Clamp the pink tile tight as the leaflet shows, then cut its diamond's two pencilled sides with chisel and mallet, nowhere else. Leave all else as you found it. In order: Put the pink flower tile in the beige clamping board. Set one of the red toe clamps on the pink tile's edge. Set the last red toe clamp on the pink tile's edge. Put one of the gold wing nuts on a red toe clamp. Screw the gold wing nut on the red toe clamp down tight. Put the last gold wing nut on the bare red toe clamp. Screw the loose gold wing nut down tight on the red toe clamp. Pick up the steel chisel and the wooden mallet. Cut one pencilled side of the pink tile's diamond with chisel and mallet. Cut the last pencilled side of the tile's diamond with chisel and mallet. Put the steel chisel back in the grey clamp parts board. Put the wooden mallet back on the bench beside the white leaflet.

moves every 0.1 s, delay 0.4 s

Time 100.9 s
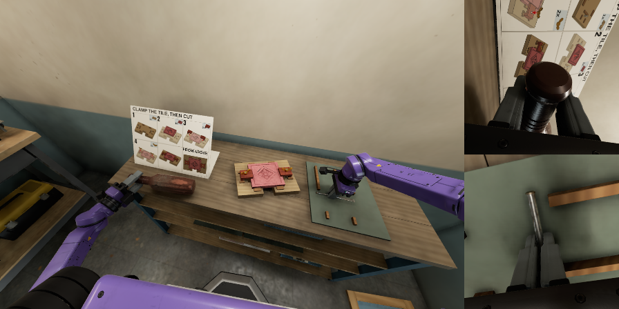C547 R612661334500600500526500597007e625565262 L404641350545501589502400500038e392624219

hold
hold
hold
L500498499500500497500
hold
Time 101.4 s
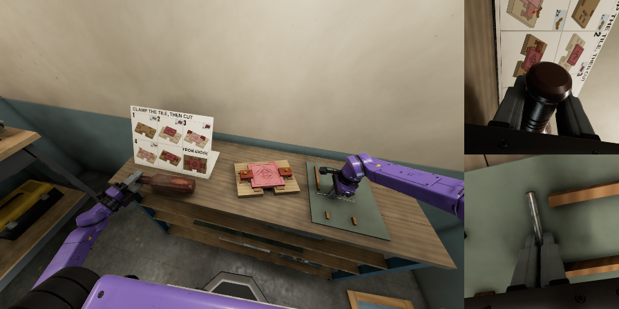C547 R612661334500600500526500597007e625565262 L404641350545501589501400500038e392624219

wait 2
R500488499
R500478495
R499477481 L501498499
R498483466500500501500
R497492453
R496497449500500502500
R496501450
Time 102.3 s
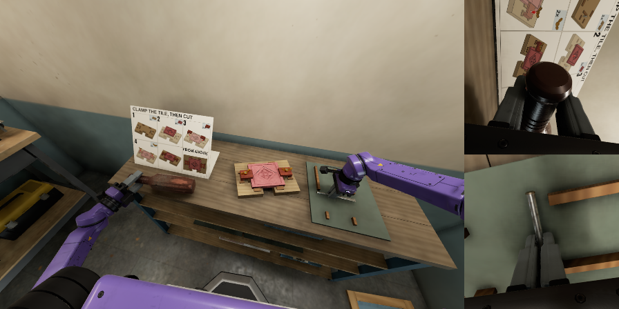C547 R612658334500600500526500597007e625564261 L404641350545500589501400500038e392624219

R495503456
R496508469
R497513481
R499512491
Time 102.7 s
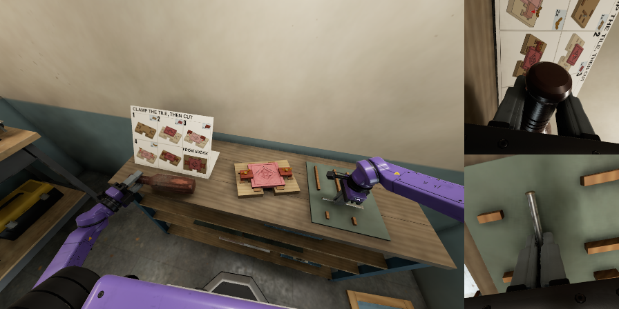C547 R611654322499600501525499597007e631563248 L404640350545500589501400500038e392624219

hold
hold
R500501499
R500501499500500501500
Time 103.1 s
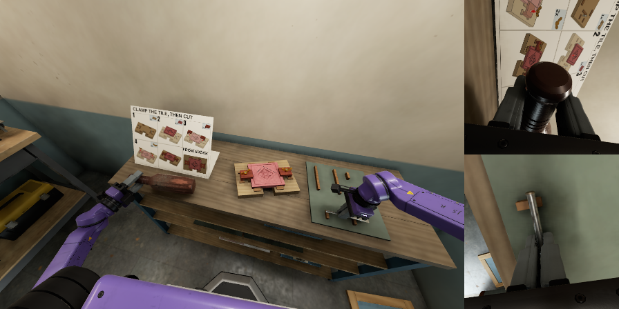C547 R610656310498600501525500597007e634568237 L404640350545500589501400500038e392624219

hold
hold
R500501499500500501513
hold
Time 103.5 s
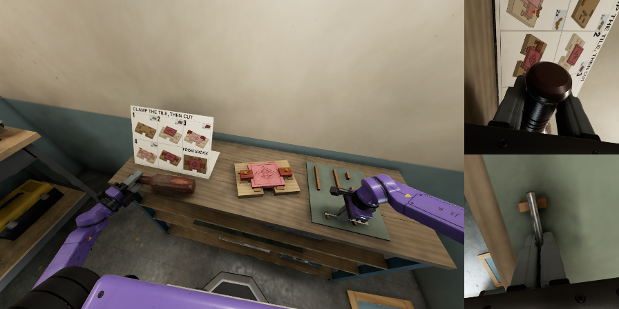C547 R610658310499600500525500597007e634568237 L404641350545500589501400500038e392624219

hold
hold
R500501500
R500504500
R500505500
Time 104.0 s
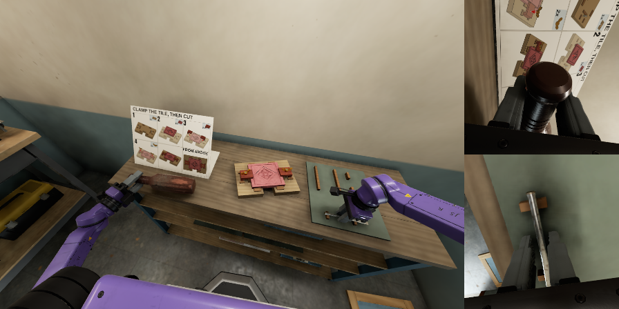C547 R610658309498600500525500597020e634568237 L404640350545500589501400500038e392624219

R501504500
hold
hold
hold
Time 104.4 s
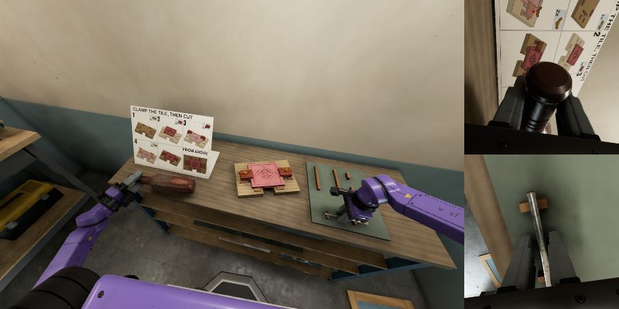C547 R609659309498600500525500597020e634568237 L404640350545500589501400500038e392624219

R500500499500500500480
hold
hold
hold
